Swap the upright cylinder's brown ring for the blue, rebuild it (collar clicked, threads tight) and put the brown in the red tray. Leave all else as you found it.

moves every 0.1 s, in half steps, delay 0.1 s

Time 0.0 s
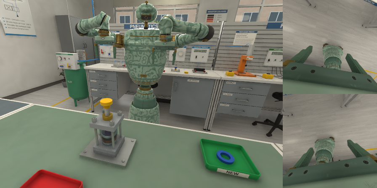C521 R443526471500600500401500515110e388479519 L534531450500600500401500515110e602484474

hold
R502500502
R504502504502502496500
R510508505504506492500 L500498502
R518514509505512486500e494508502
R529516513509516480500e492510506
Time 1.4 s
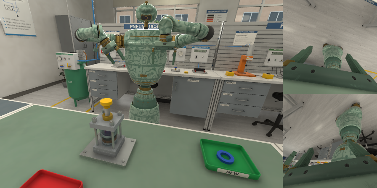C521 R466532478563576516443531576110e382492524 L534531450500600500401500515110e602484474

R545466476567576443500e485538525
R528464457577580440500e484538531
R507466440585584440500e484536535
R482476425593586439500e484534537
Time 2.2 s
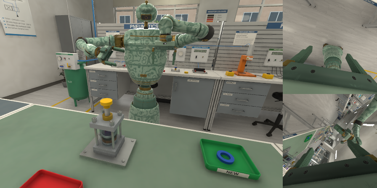C521 R464525453590511457534420550110e376506537 L534531450500600500401500515110e602484474

R389590447601582439500
R384608470597580441500
R388620494593578445500
R395626517588574450500
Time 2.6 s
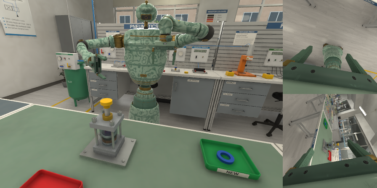C521 R441546442560525424498406467110e374509545 L534531450500600500401500515110e602484474

R404624537580570454500
R416616552572566460500
R431604561562560467500
R445588567555552473500
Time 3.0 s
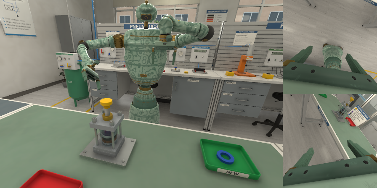C521 R422572450533556424446446436110e373511552 L534531450500600500401500515110e602484474

R457572564547544478500
R469556558539536482500
R476542547529528489500
R486528533520518493500
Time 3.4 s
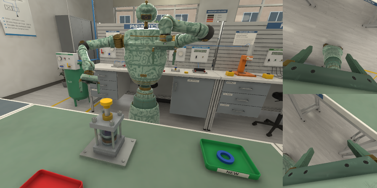C521 R413586463522575438420477444110e373510555 L534531450500600500401500515110e602484474

R493514518512510495500
hold
R500500500
hold
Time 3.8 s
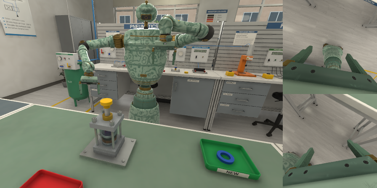C521 R411589466520579443416483448110e373510555 L534531450500600500401500515110e602484474

hold
R514478503506508500500 L512510507494506502500
R530454507512516499500 L527522515488512503500
R547432510518522499500 L541532522484516505500
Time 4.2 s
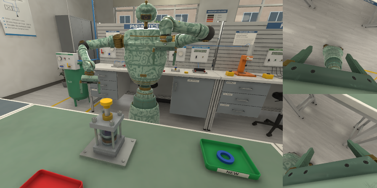C521 R414585467517582445413486452110e373509555 L537533451499600496402499519110e606487476

R555418509524526499500 L545536524482520505500
R559414509526528499500 L539532522484518505500
R559414511526530497500 L531524516488514503500
R559414511526530497500 L518514509494508500500
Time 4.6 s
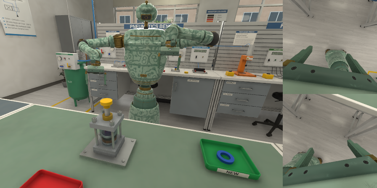C521 R426567470508590458405494469110e374506546 L545540456494599484405500532110e617494483

R559412511526530499500
R559412511526530499500 L500500500500500500500
R559414511524528497500
R551424510522524497500 L500498502
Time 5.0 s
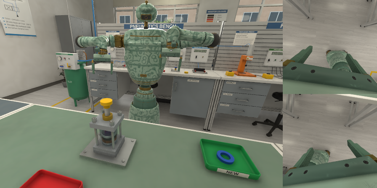C521 R438549472501597474400499490110e379499530 L546541456494599484406500533110e618495483

R538442508518518499500
R522468505510510500500
R508488502
hold
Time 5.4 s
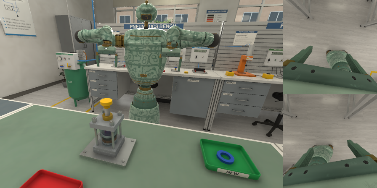C521 R443541473500598482400499499110e383492523 L546541456494599484406500533110e618495483

hold
hold
B501500500
B502501500
B504501500
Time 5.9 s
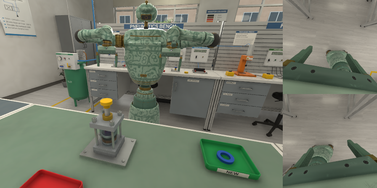C521 R443541473500598482400499499110e383492523 L546541456494599484406500533110e618495483

B506502499
B507502499
B509503499
B510503499
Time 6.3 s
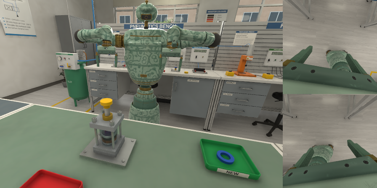C521 R443541471500598482400499499110e383492520 L546541453494599484406500533110e618495479

B512504499
B514504499
B515505498
B516505498
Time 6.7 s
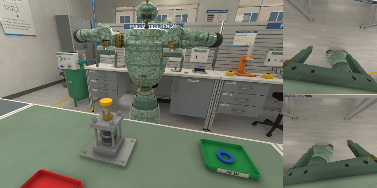C521 R444541465500598482400499499110e384492514 L547541447494599484406500534110e619495473

B517505498
B519506498
B520506498
B521506498
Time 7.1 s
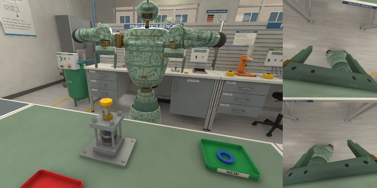C521 R444541458500598482400500500110e384492507 L547541439494598484406500534110e619495464

B522507498
R500500502 B523508497
B524508497
B525507497
